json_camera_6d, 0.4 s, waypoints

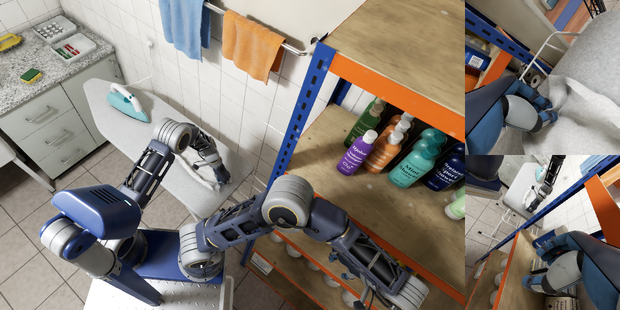R 310 327 831, -6 54 84, -44 -77 46, 37, tips 12 14 105, 18 64 105, 3 65 105, -11 64 102. L -54 134 1358, -6 54 84, -73 -60 33, 0, tips 13 -29 104, 18 -40 105, 4 -38 105, -11 -38 102. Camera 2106, 6 -54 -84
{"right": {"position": [0.310, 0.327, 0.831], "rotation": [-0.895, 0.345, -0.284, -0.443, -0.766, 0.465], "gripper": 0.037, "thumb": [0.012, 0.014, 0.105], "index": [0.018, 0.064, 0.105], "middle": [0.003, 0.065, 0.105], "ring": [-0.011, 0.064, 0.102]}, "left": {"position": [-0.054, 0.134, 1.358], "rotation": [-0.680, 0.597, -0.425, -0.731, -0.597, 0.332], "gripper": 0.000, "thumb": [0.013, -0.029, 0.104], "index": [0.018, -0.040, 0.105], "middle": [0.004, -0.038, 0.105], "ring": [-0.011, -0.038, 0.102]}}

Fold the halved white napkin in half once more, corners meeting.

{"right": {"position": [0.309, 0.327, 0.831], "rotation": [-0.893, 0.347, -0.286, -0.446, -0.766, 0.463], "gripper": 0.037, "thumb": [0.013, 0.014, 0.105], "index": [0.018, 0.064, 0.105], "middle": [0.004, 0.065, 0.105], "ring": [-0.011, 0.064, 0.102]}, "left": {"position": [-0.062, 0.112, 1.342], "rotation": [-0.681, 0.595, -0.427, -0.730, -0.595, 0.335], "gripper": 0.000, "thumb": [0.017, -0.060, 0.087], "index": [0.016, -0.022, 0.095], "middle": [0.004, -0.028, 0.099], "ring": [-0.011, -0.039, 0.102]}}
